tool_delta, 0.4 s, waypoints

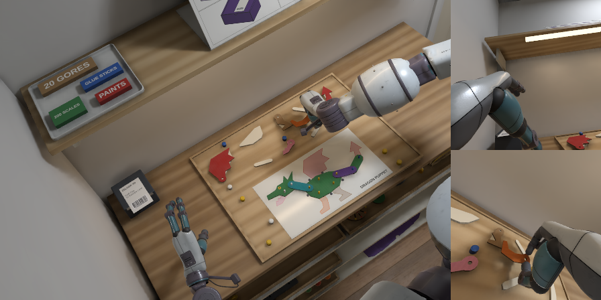R 99 1351 1012, 3 97 22, -32 -20 92, 9, tips 24 36 133, 26 77 136, 9 55 82. L -298 1232 583, -9 40 91, 42 85 -33, 119, tips 22 14 152, 30 -130 154, 6 -130 154. Base. Camera 1402, -13 83 55, 99 16 0

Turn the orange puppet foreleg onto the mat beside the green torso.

R532412478503509448496t500502499i500497499m500500500 L500499500i500500500m500500500 B500500500
